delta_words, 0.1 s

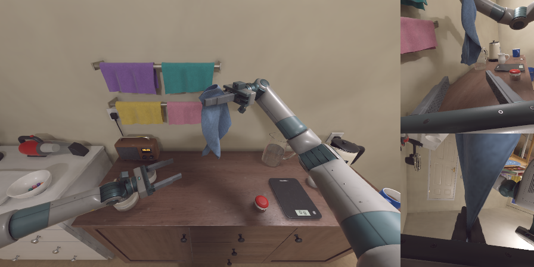R 21 173 436, -87 0 -49, 49 0 -87, 5. L -120 494 417, 86 4 51, 50 3 -86, 89. Base. Head 0 35. Camera 801, 0 58 82, 100 0 0

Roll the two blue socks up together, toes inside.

R right 0 close 1 L right 0 B500500500 E499500
